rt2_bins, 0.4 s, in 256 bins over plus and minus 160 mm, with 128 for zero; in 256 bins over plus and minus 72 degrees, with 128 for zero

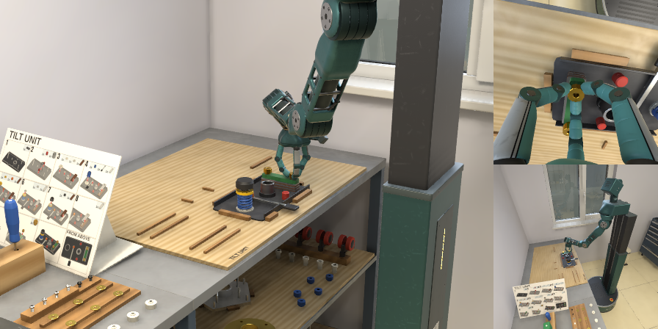R 397 -360 850, 0 0 -100, 36 93 0, 18, tips 0 -17 152, 15 9 152, -15 9 151. Base. Camera -611 1579 1629, 49 -81 -33, -86 -52 0

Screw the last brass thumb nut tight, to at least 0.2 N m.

0 128 128 128 128 128 112 225 128 128 128 128 128 128 128 128 128 128 128 128
